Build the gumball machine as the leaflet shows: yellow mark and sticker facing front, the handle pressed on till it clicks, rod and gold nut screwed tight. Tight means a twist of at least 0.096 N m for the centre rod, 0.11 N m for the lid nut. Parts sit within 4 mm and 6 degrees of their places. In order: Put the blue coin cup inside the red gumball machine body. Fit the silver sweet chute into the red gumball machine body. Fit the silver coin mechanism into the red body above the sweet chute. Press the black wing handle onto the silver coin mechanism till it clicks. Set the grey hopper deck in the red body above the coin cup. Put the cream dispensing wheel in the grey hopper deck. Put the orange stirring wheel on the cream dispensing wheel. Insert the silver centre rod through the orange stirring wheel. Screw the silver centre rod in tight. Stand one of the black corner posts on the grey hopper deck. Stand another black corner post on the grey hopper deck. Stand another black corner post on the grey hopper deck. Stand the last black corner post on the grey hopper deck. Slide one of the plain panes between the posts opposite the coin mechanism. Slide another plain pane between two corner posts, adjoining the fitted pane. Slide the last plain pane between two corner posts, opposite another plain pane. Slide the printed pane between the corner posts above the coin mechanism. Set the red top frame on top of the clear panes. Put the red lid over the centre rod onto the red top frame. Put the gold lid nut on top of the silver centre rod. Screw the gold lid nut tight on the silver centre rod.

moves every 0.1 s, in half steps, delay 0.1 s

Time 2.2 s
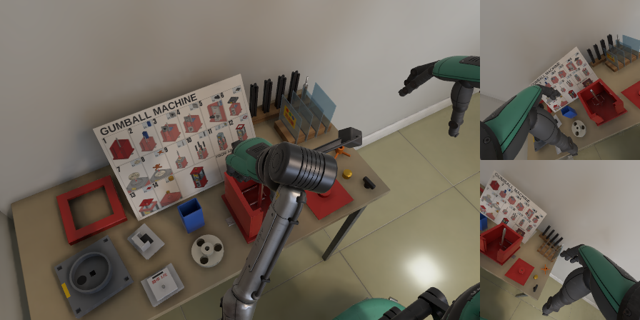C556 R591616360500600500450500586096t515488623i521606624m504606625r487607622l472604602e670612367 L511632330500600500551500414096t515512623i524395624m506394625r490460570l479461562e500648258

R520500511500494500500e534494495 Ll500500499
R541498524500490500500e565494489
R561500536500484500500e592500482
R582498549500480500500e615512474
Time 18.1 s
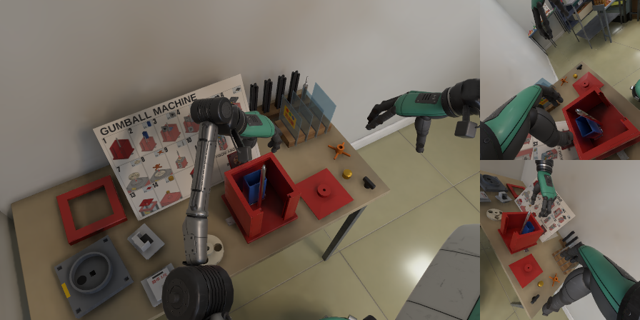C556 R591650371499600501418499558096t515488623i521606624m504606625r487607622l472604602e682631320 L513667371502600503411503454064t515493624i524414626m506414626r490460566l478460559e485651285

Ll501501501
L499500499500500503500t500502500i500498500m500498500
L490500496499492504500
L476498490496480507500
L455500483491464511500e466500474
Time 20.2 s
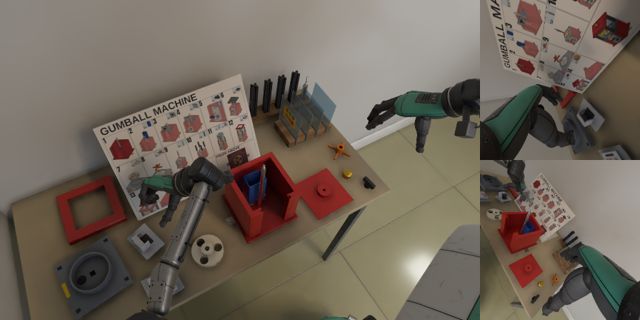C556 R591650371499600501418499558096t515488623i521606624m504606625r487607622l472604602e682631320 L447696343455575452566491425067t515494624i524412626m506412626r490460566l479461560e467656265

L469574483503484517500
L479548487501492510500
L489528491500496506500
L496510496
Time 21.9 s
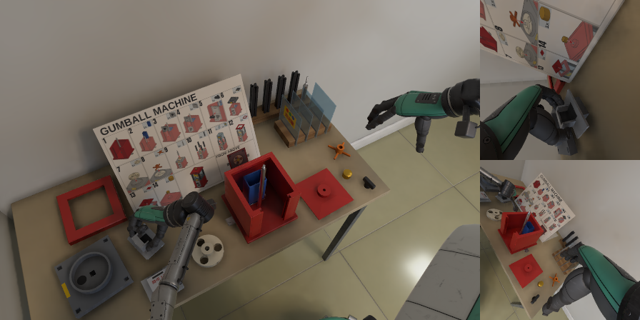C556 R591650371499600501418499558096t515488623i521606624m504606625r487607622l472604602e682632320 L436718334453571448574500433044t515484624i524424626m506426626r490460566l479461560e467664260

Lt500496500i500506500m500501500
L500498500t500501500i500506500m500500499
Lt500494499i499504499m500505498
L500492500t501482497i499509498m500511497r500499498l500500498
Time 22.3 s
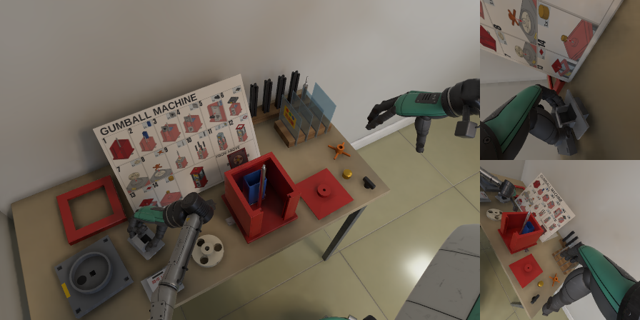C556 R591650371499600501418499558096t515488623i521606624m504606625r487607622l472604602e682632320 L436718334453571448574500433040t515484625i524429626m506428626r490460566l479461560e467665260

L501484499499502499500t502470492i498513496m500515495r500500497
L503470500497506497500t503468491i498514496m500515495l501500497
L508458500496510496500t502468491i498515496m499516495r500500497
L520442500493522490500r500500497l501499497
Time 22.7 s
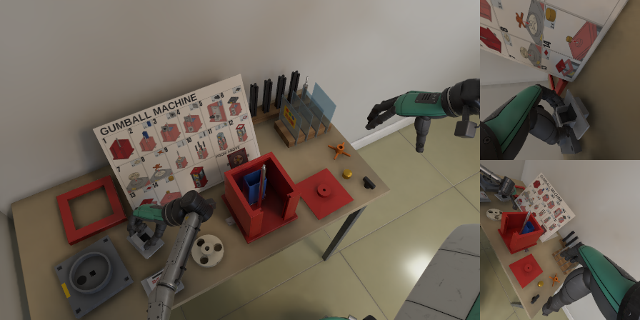C556 R591650371499600501418499558096t515488623i521606624m504606625r487607622l472604602e682632320 L436714334452571449572499431036t516481624i523430625m507430625r490460563l479461557e466663259

L530430502486538483500m499516494r500500497
L541420502482554476500r500500497l500500498
L549414502476564470500r500500497l500500498e469452463
L554410503476570467500
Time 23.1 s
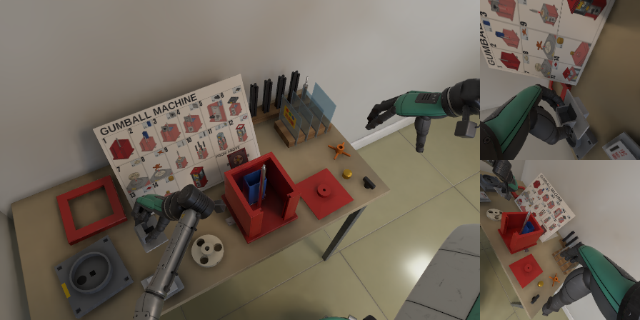C556 R591650371499600501418499558096t515488623i521606624m504606625r487607622l472604602e682632320 L443699334447573457547483413036t516481625i523430625m506431625r491460560l479461554e461658253

L557410503475572466500
L557416503473574467500r499499498l500499498
L555422505475574469500
L555440505473576473500
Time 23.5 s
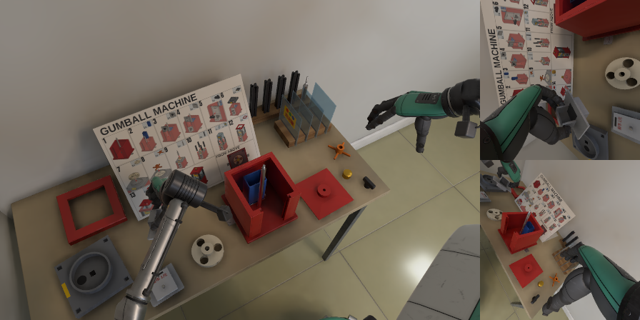C556 R591650371499600501418499558096t515488623i521606624m504606625r487607622l472604602e682631320 L455682335445579472492461408036t516481625i523430625m506431625r490460557l479460552e457649249

L557458503472576477500r500498499l500499499
L558476502472578483500
L557488503473578487500
L555496502473580490500
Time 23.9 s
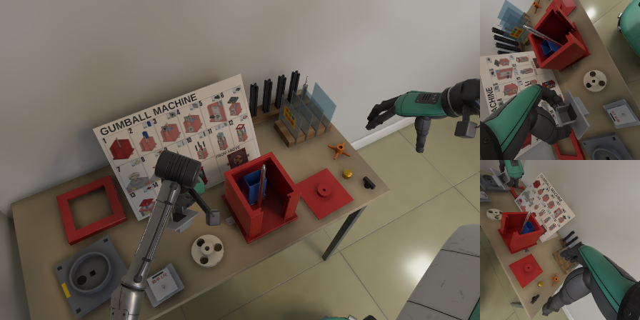C556 R591650371499600501418499558096t515488623i521606624m504606625r487607622l472604602e682631320 L466674337445583487441451436036t516481625i523430625m506431625r490458556l478459551e457645253

L555498502473580490500e517490540
L555500502473578493500e521488544
L555498502473578496500e525490545
L557498503473578501500e528474548
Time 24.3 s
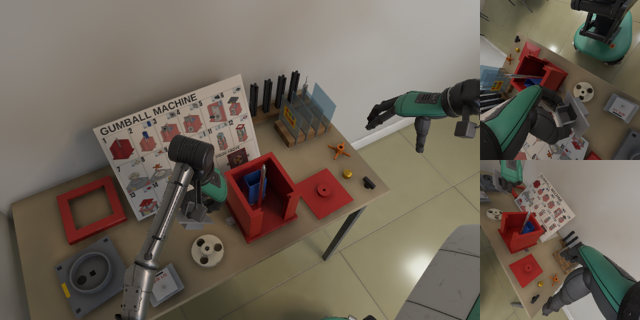C556 R591650371499600501418499558096t515488623i521606624m504606625r487607622l472604602e682632320 L478674338447585503416447489036t516481625i523430625m506431625r490458556l478459551e461644261

L557498503475578505500e525448545
L555498502474578511500e527430541
L552500502474578514500t501468491i499515496r500499500e534424540
L552500502476578515500e539428537
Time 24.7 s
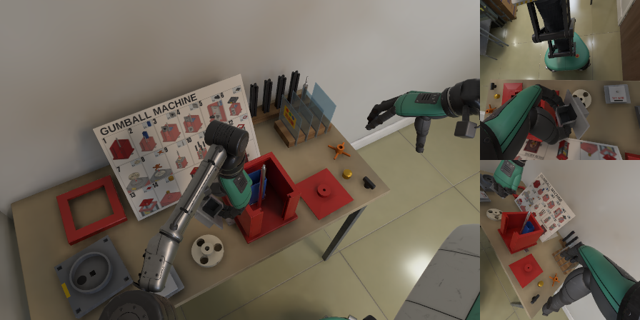C556 R591650371499600501418499558096t515488623i521606624m504606625r487607622l472604602e682632320 L490674339448584518429446545036t516481625i523430625m506431625r490458556l478459551e466635270

L554498500476578515500e546432539
L554500500477578517500e549438536
L552502502477578520500e555440533
L552504502477576525500e562442532
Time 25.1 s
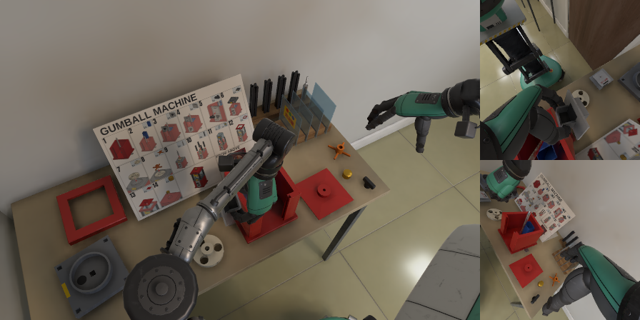C556 R591650371499600501418499558096t515488623i521606624m504606625r487607622l472604602e682632320 L501674340453582533473451583036t515481625i524430625m506431625r490457556l478459551e475620278

L554504500479574530500e562454532
L555508499481574535500e562474532
L555510502483572537500e558482527
L555512502484572538500
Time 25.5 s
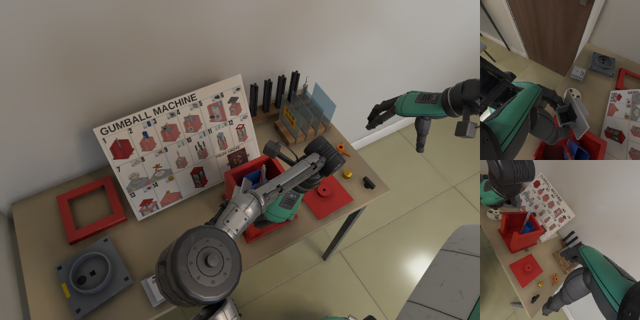C556 R591650371499600501418499558096t515488623i521606624m504606625r487607622l472604602e682631320 L512676341456577546531465588036t515481625i524430625m506431625r490457556l478459551e488611284

L554512500484570538500e548500523
Re499504501 L552514499486566537500e531526523
L545518500487560532500e515544521
L535518502493546524500e507542516
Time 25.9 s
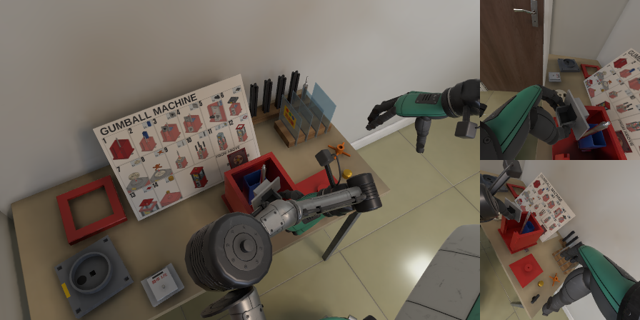C556 R592650371499600501418499558096t515488623i521606624m504606625r487607622l472604602e682632320 L523679342462572558576489563036t514481625i524430625m506431625r490457556l478459551e498612289

L524520499494530517500e503538511
L513514499497516508500e497528506
L506512500e494522503
L500508500e496514501
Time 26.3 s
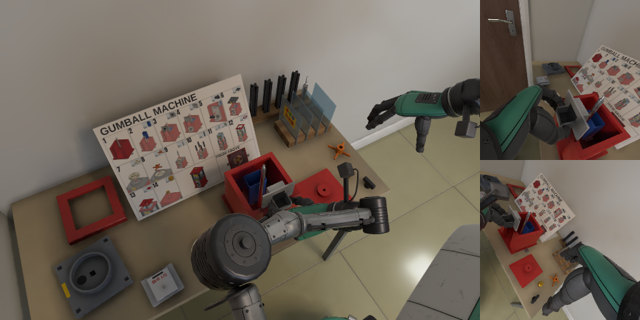C556 R591650371499600501418499558096t515488623i521606624m504606625r487607622l472604602e682631320 L528683342467571562588500547036t514481625i524430625m506430625r490457556l478459551e499619292

hold
L499500499501500501500
L501498499
L501498499
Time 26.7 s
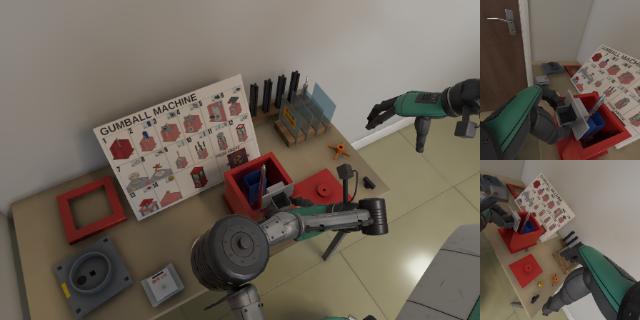C556 R591650371499600501418499558096t515488623i521606624m504606625r487607622l472604602e682631320 L527684342466570563588500547036t514481625i524430625m506430625r490457556l478459551e498621292

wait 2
Lt504469491
L499502499
L497506500501498501500
L497510500
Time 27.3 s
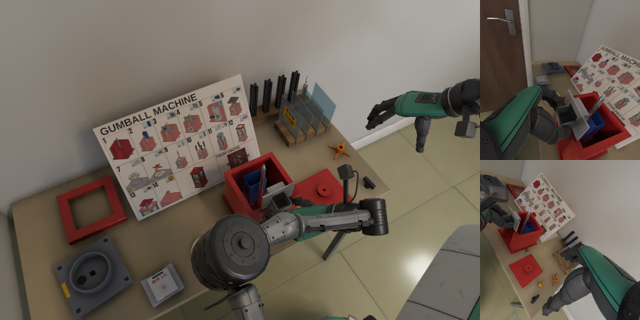C556 R591650371499600501418499558096t515488623i521606624m504606625r487607622l472604602e682631320 L527684342466570563588500547036t515481625i524430625m506431625r490457556l478459551e499621292

L499510499501498501500
L499510499
L499510499
L499510499
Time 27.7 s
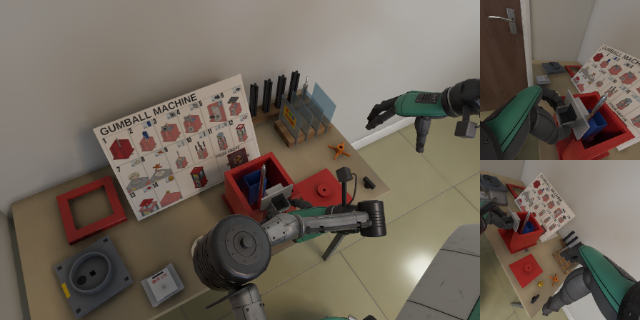C556 R591650371499600501418499558096t515488623i521606624m504606625r487607622l472604602e682631320 L527686342465570563587501548036t515481625i524430625m506431625r490457556l478459551e499623293

L501508499
L501508499e499512501
hold
hold
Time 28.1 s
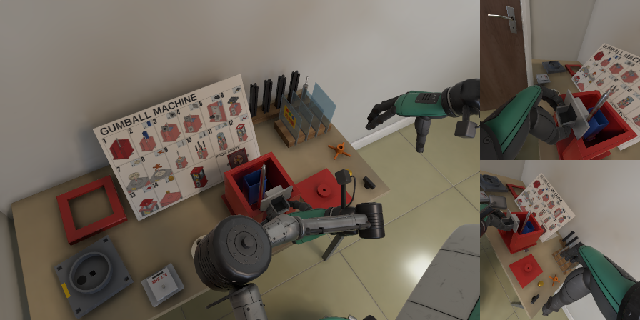C556 R591650371499600501418499558096t515488623i521606624m504606625r487607622l472604602e682631320 L527688342465569563587501548036t515481625i524430625m506431625r490457556l478459551e499624293

hold
L500498500
hold
L500504500
L500510500
L501518499e499520501
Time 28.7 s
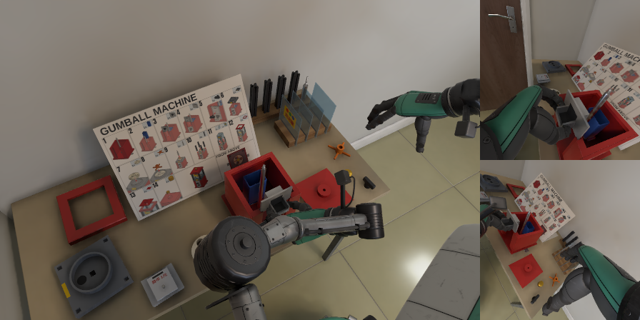C556 R591650371499600501418499558096t515488623i521606624m504606625r487607622l472604602e682631320 L527689342465570563587501548036t515481625i524430625m506431625r490457556l478459551e499625293

L501528499e500528503
L501538499e500536503
L501546499501500499500e500542503
L501548499e501544501
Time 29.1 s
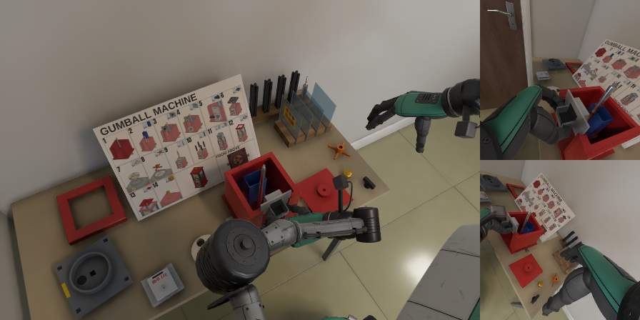C556 R591650371499600501418499558096t515488623i521606624m504606625r487607622l472604602e682631320 L527695342465570563587501549036t515481625i524430625m506431625r490457556l478459551e499631294

L501548499e503546500
L501546499e500546497
L501548499e503548497
L501548499e504548496
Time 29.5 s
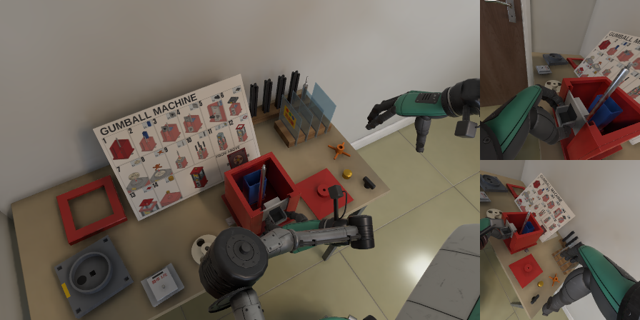C556 R591650371499600501418499558096t515488623i521606624m504606625r487607622l472604602e682631320 L527705342465569563587500549036t515481625i524430625m506431625r490457556l478459551e500640294

L501546499e504546493
L503540497e504542493
L503536497e503538492
L503528497e501532493
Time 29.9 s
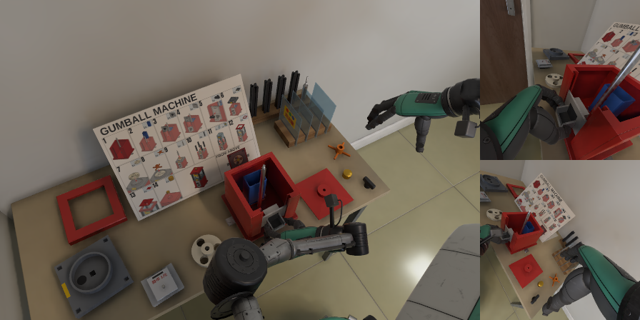C556 R591650371499600501418499558096t515488623i521606624m504606625r487607622l472604602e682631320 L527715342464569563587500549036t515481625i524430625m506431625r490457556l478459551e500650293

L501520499e501524496
L501512499e501516496
L503506500
hold
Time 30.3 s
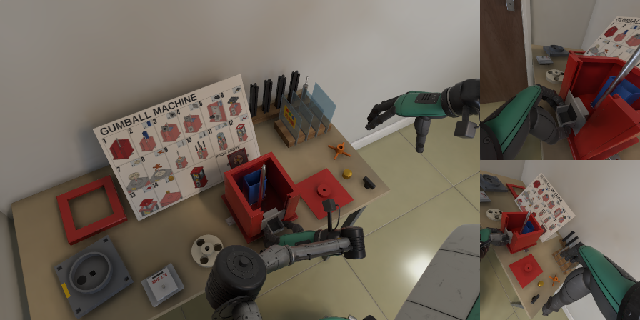C556 R591650371499600501418499558096t515488623i521606624m504606625r487607622l472604602e682631320 L527720342465569563587500549036t515481624i524430625m506430625r490457556l478459551e501655291

hold
hold
L501500499t502473493i498512497m499514495
L501502499t501488498i499505499m500506498
Lt500501500i500499500m500499500
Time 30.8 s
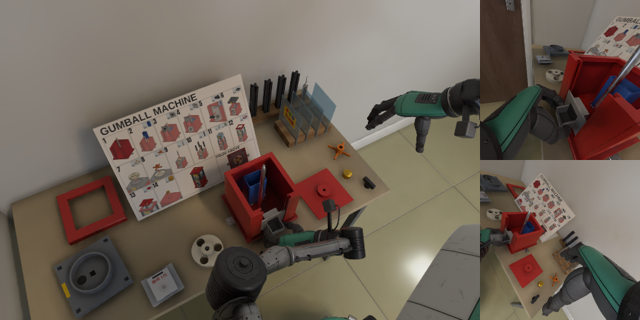C556 R591650371499600501418499558096t515488623i521606624m504606625r487607622l472604602e682631320 L527720342465569563587500549036t515481624i524430626m506430625r490457556l478459551e501655291

L503502497t500501500
L504494493t500502500i500499500m500499500e501490504
L507484487t500502500i500498500m500499500e503478509
L510476482t500504500i500495500m500496500e504466513
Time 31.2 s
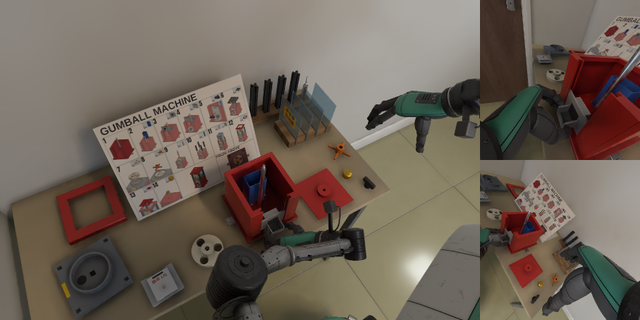C556 R591650371499600501418499558096t515488623i521606624m504606625r487607622l472604602e682631320 L528720341465569563587500549041t515484625i524428626m506428626r490457556l478459551e501655291

L511474477t500506500i500491500m500491500r500500503l501502503e507460513
L511474477t500503500i500493500r500501504l500502505e508464511
L510478482m500496500r500502507l500501504e507470507
L506488489t500499500l500500502e507484504
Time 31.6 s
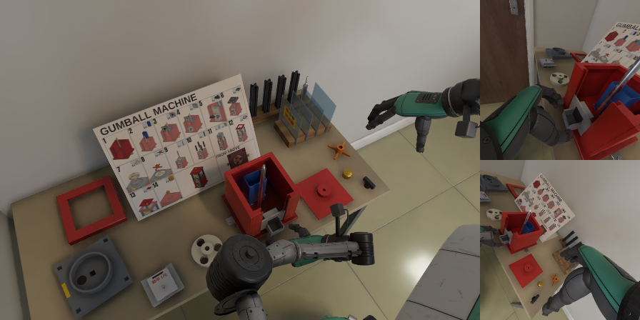C556 R591650371499600501418499558096t515488623i521606624m504606625r487607622l472604602e682631320 L530714337465569563587500549054t515488625i524420626m506419626r490458559l478461554e502647294

Lr500500503l500500503
Lt500499500r500500502l500500503
Li500501500r500500502
L499500499t500502500i500498500m500497500l501500502
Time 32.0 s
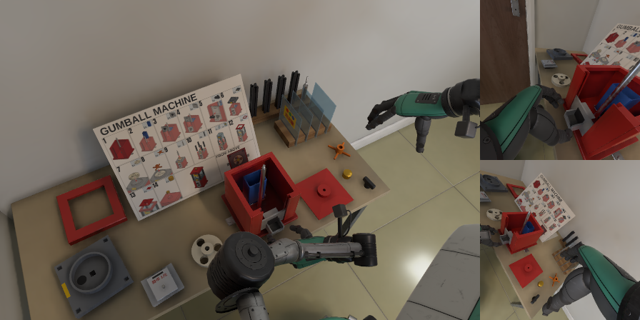C556 R591650371499600501418499558096t515488623i521606624m504606625r487607622l472604602e682631320 L531713336465569563587500549053t515487625i524419626m506420626r490459564l478460558e503645294

L493498490500494494500t500508500i500492500m500491500r500501501
L485496476499488487500t500514500i500486500m500486500r500501501
L471494456495478477500e444492480
L455494437490470467500m500493499e427474471
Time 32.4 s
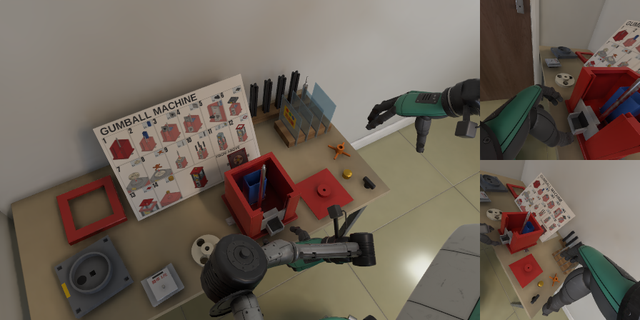C556 R591650371499600501418499558096t515488623i521606624m504606625r487607622l472604602e682631320 L529713333466572560584495554073t515497625i524409626m506409626r490460566l479461559e500645293

L437492427489460460500e407456457
L421492426486452455500e392446436
L406494433483446452500e383454413
L397494444482442453500e388474395
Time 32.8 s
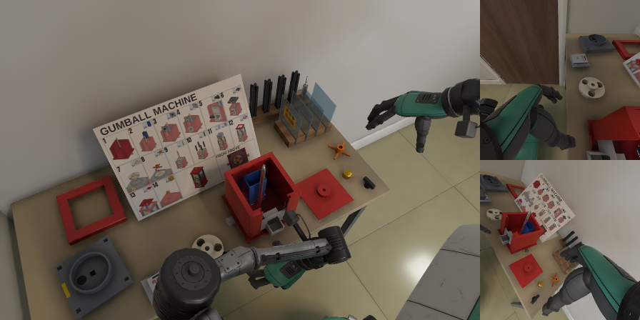C556 R591650371499600501418499558096t515488623i521606624m504606625r487607622l472604602e682631320 L515712317473585545561478577081t515502625i524406626m506405625r490460566l479461559e481638284

L389496455479438456500e403496388
L383496464478436460500e424504392
L380498469475436466500e447508409
L381496477473436470500e467510432
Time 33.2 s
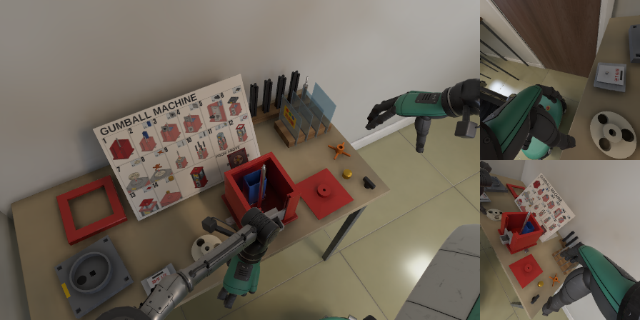C556 R591650371499600501418499558096t515488623i521606624m504606625r487607622l472604602e682631320 L493712307487596523514479597081t515502625i524405626m506405625r490460566l479461559e461635262

L381496488472438474500e483512460
L383496501473442479500e497514491
L385498515473446484500e510518521
L392500522475452489500e522522548
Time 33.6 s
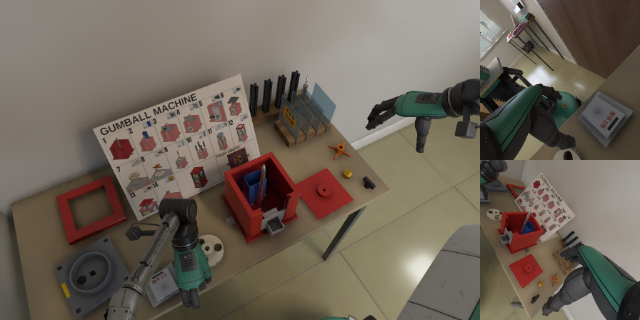C556 R591650371499600501418499558096t515488623i521606624m504606625r487607622l472604602e682631320 L469711305501600500469500595081t515502625i524405626m506405625r490460566l479461559e456637252

L411504521479462493500
L435506517486472497500
L463510508493484499500
L483510503496494501500
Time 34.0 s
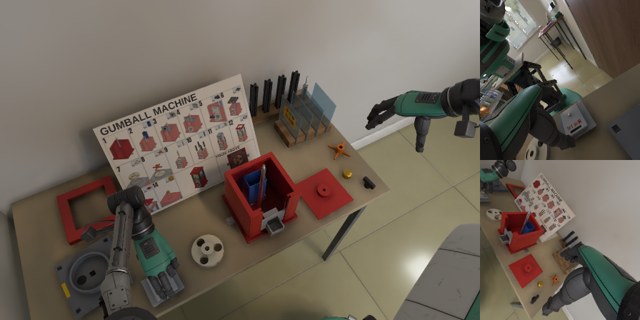C556 R591650371499600501418499558096t515488623i521606624m504606625r487607622l472604602e682632320 L452712308509599488446515583081t515502625i524405626m506405625r490460566l479461559e462643263

hold
L499502501500500503500
hold
hold
